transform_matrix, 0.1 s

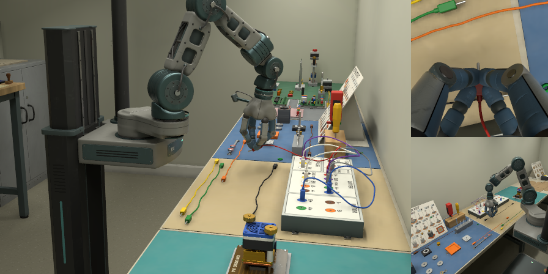R 419 110 83, -15 5 -99, 86 49 -11, 7, tips 0 -9 157, 9 0 158, 0 17 156, -18 0 155. Base. Camera 617 -1551 525, -21 95 -24, 98 22 1
matrix: -0.483 0.862 -0.149 0.419 0.867 0.495 0.050 0.110 0.117 -0.105 -0.987 0.083; gripper: 0.007; thumb: 0.000 -0.009 0.157; index: 0.009 0.000 0.158; middle: 0.000 0.017 0.156; ring: -0.018 0.000 0.155
base: 0.000 0.000 0.000

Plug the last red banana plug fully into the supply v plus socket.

matrix: -0.518 0.854 -0.051 0.450 0.853 0.520 0.044 0.103 0.064 -0.021 -0.998 0.113; gripper: 0.000; thumb: 0.000 0.004 0.150; index: -0.012 0.000 0.144; middle: 0.000 0.001 0.147; ring: -0.002 0.000 0.147
